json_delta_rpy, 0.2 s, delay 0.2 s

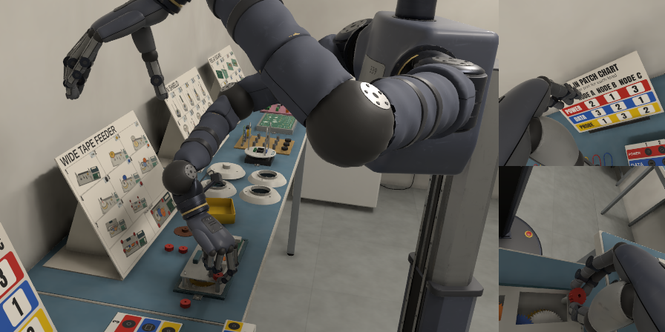R 384 -7 50, 0 -1 -100, -74 67 -1, 13, tips 13 33 123, 24 61 125, 6 60 125, -9 40 61, -21 40 55. L 560 254 503, 0 0 -100, -100 0 0, 96, tips 15 12 123, 21 -106 124, 4 -106 125, -13 -107 122, -28 -104 102. Base. Camera 476 1068 699, -12 -93 -35, -99 10 7

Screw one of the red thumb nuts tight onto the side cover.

{"right": {"position": {"x": -1.1, "y": 0.0, "z": 0.0}, "rotation": {"roll": 0.1, "pitch": 0.1, "yaw": -19.2}, "grip": 0.00, "thumb": {"thumb_x": 1.6, "thumb_y": 0.5, "thumb_z": 0.4}, "ring": {"ring_x": 0.5, "ring_y": 0.9, "ring_z": -1.5}, "little": {"little_x": -0.4, "little_y": 1.1, "little_z": -1.9}}}
